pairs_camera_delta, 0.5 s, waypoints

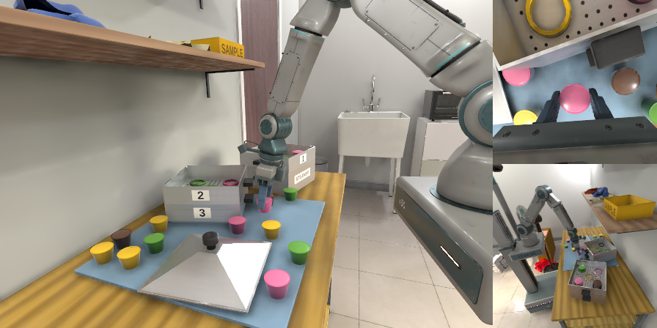R 52 109 797, -12 94 31, 34 -26 90, 47. Camera 382, -4 -96 -27

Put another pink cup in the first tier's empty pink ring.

position x=+19 y=-159 z=+128 rotation rx=-0.4 ry=-10.0 rz=-2.7 grip=-2
